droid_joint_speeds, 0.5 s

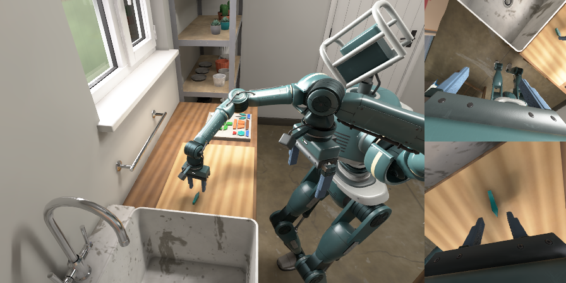R joints 85 21 -110 58 -82 69 -17, 580 -174 66, -1 0 -100, 80 -60 -1, 50. L joints 149 48 -119 103 -51 100 -132, 381 240 451, 0 0 -100, 0 -100 0, 110. Torso joints 407. Base. Camera 713 625 887, -20 -79 -58, -96 27 -3

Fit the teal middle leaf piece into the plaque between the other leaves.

[-0.05, -0.09, 0.01, -0.15, 0.02, 0.01, -0.08, 0.55, 0.00, 0.00, 0.00, 0.00, 0.00, 0.00, 0.00, 0.00, 0.000, 0.000, 0.000, 0.000]
